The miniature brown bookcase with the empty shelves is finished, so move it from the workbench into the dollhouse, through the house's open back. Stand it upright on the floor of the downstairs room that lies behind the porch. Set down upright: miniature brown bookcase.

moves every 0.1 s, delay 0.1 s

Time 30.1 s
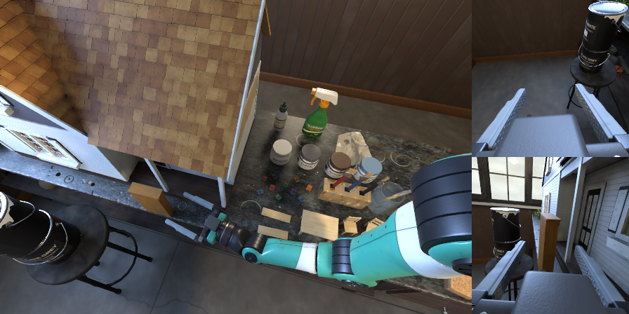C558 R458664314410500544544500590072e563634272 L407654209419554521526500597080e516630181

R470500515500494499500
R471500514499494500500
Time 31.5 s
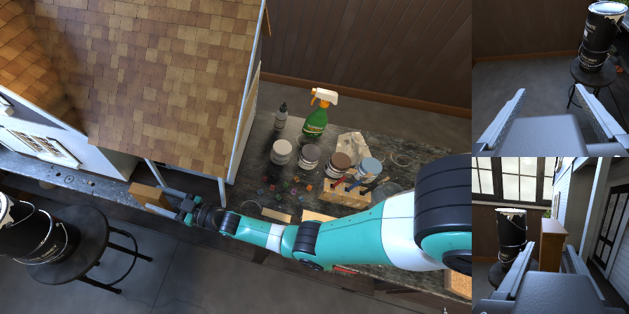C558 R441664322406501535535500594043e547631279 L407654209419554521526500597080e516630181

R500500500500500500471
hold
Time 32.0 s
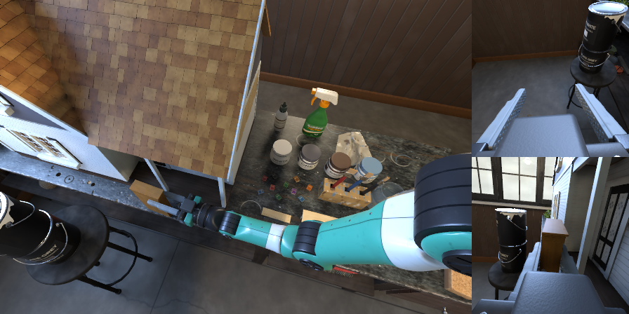C558 R441664321406501535535500594026e547631279 L407654209419554521526500597080e516630181

R500482478500492501500 L502494500501500502500
R503477464501487501500 L503493499501500503500
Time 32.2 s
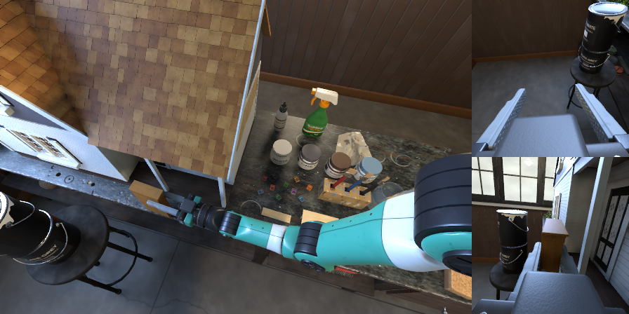C558 R441662320406500533533501594026e548632278 L407653209418554521525500597080e516630181

R508474454501483501500 L502491499501500504500
R515474448500481501500 L502489499501500505500
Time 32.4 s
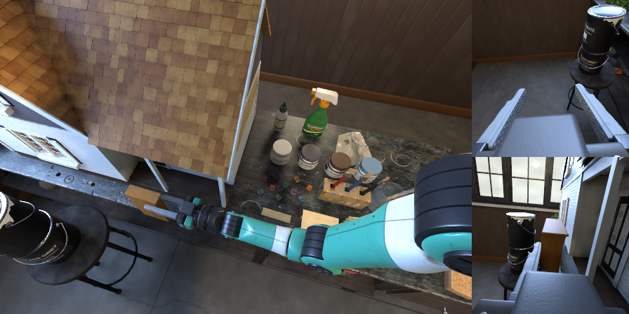C558 R441658314403500526526500597026e552633276 L408652209418552522525500597080e517630181

R524475447500479500500 L504487499501500506500
R531475448500479500500 L505484499502500506500
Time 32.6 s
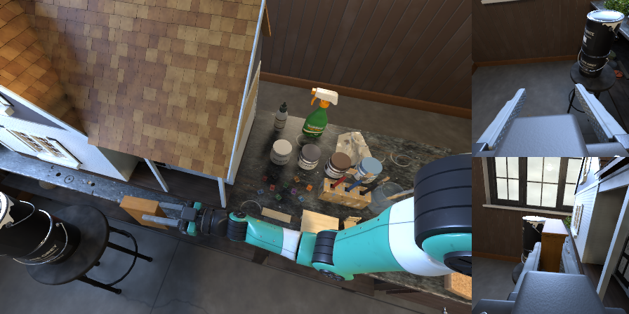C558 R444653305401500515515500599026e558634274 L408650209416550522526500597080e518631180

R537475450500479500500 L505482499502500507500
R540473454500480500500 L504481499502500507500
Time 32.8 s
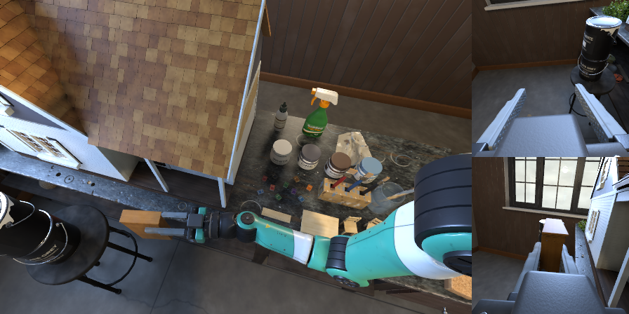C558 R449648295400500502502500600026e566634271 L409647209414546523526500597080e520631180

R543470457500481500500 L505481499502500508500
R544468461500482501500 L505481499502500508500
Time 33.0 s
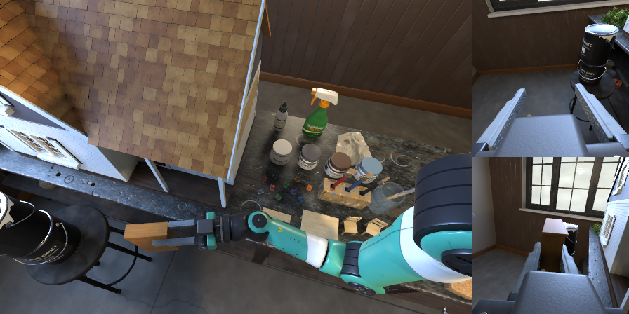C558 R456643286401500489489500599026e572633267 L410644209412542523526500597080e522632179

R544466463500483501500 L505482499502500507500
R545465465500484501500 L504483499501500506500
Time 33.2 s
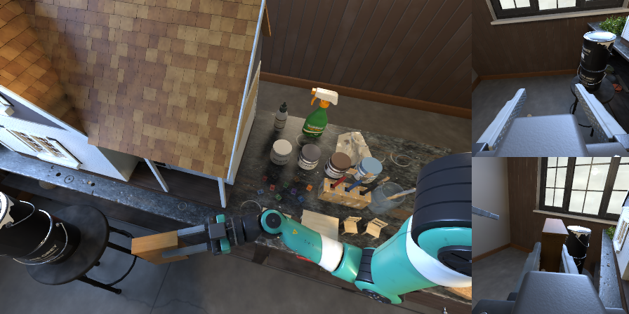C558 R467636277403500476476500597026e581631261 L411639208410536524526500597080e524632179

R545464466500485501500 L504486499501500506500
R545464468499486501500 L503489499501500505500
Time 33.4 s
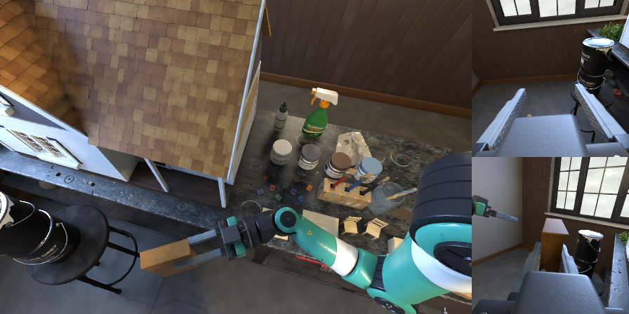C558 R475629271406501467467500594026e585630257 L412636208409532524526500597080e526633178

R544464471499487501500 L502490499501500504500
R539468475500488501500 L502493499501500503500
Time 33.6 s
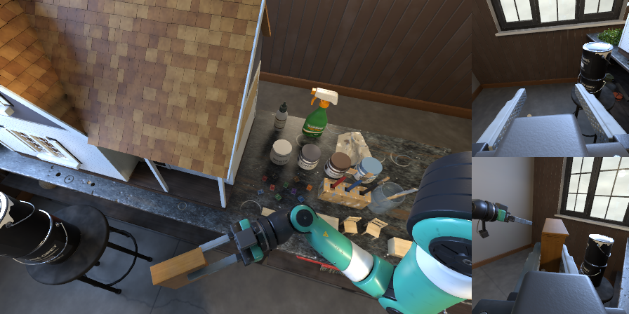C558 R481624266408501461461500592026e586629254 L413634208408530524526500597080e526633178

R529476481500490501500 L501495500
R518485488 L501497500
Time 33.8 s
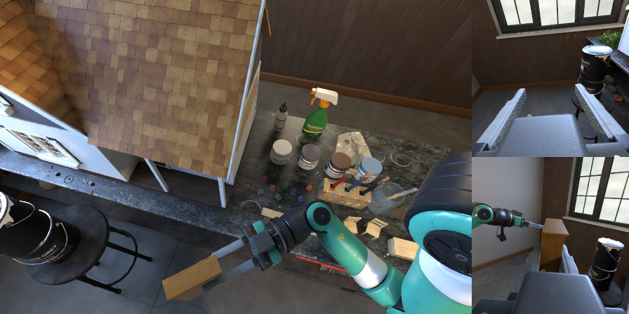C558 R489618262411501455455500589026e587627248 L413633208407528525526500597080e527633178

R509492494 L500498500500500501500
R503497497500498501500
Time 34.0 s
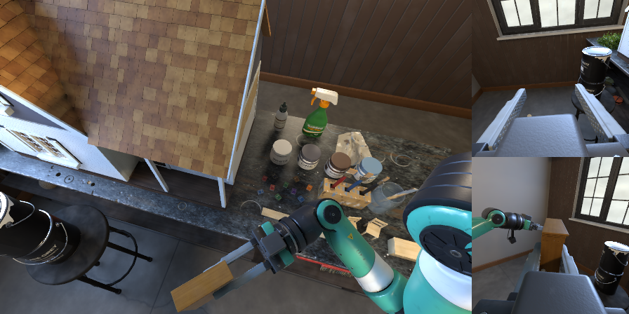C558 R493615259413500451451500587026e586626246 L413632208407527525526500597080e527633178

L500500500
R500500500
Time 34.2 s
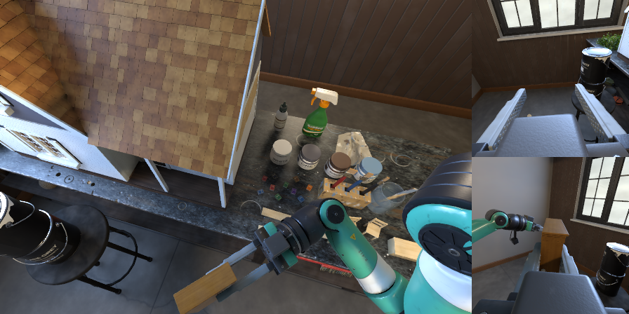C558 R494614258413500450450500587026e586626245 L413632208407527525526500597080e527633178

hold
hold
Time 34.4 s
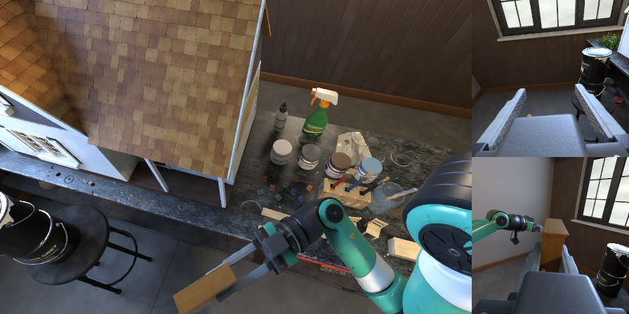C558 R493614258414500450450500586026e586626246 L413632208407526525526500597080e527633178

R500498500 L500498500
R500492500e500492500 L500492500e500492500
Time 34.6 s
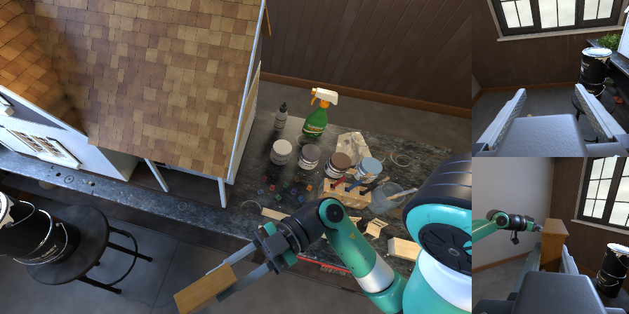C558 R494614258414500450450500586026e586626246 L413632208407527525526500597080e527633178

R500483500e500483500 L500483500e500483500
R500475500e500476500 L500475500e499476500
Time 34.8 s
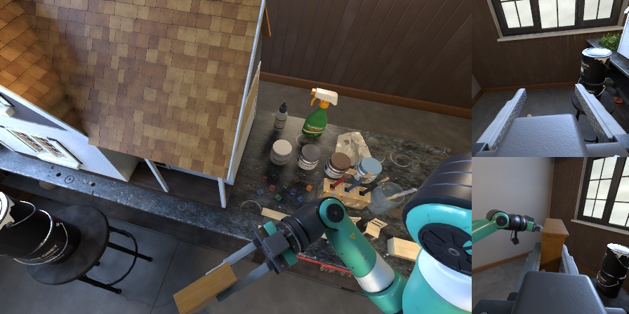C558 R494614258414500450450500586026e586626246 L413632208407526525526500597080e527633178

R500472500e500475501 L500472500e499475500
R500473500e500476501 L500473500e499475500
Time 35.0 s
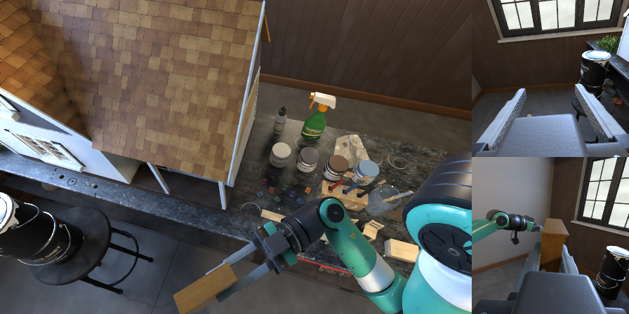C558 R494613258414500450450500586026e586627246 L413631208407527525526500597080e527634178

R500479500e501476500 L500479500e500476500
R500488500e501482499 L500488500e501483500
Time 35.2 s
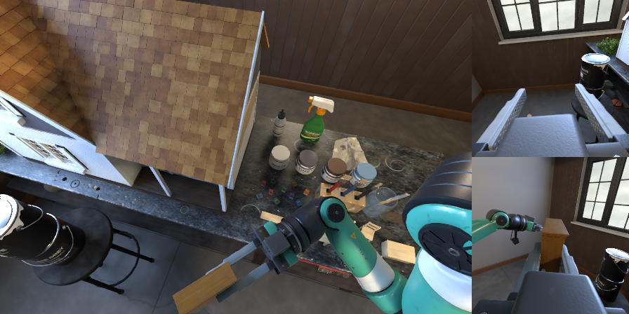C558 R494613258414500450450499586026e586626246 L413631208407527525526500597080e527633178

hold
hold
